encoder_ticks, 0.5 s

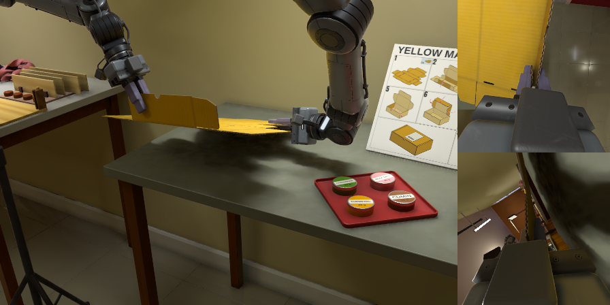R joints 38 29 -91 46 -9 64 136, 438 -94 80, 1 99 -17, -30 -15 -94, 6. L joints 10 62 -69 136 -38 -34 30, 152 97 182, -1 -54 -84, -100 1 0, 14. Torso joints 607. Base. Camera -546 -776 532, 69 60 -41, 64 -77 -5
2481,2373,1009,2577,1942,2773,3600,6,2162,2754,1267,3600,1621,1659,2393,14,607,0,0,2048

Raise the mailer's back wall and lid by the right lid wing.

2486,2374,996,2577,1989,2789,3517,0,2139,2673,1238,3511,1654,1604,2327,10,607,0,0,2048
